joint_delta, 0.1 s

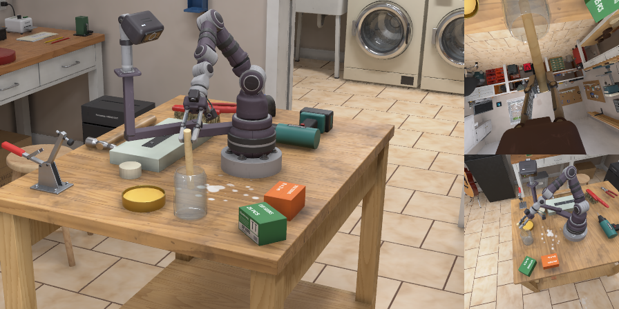R joints -63 -35 -101 120 14 -1 -32, 252 -258 1045, 68 -41 -61, 51 86 0, 16. Camera 1873 -749 1629, -88 32 -35, 34 94 1

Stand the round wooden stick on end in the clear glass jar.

R464398453554529384439484
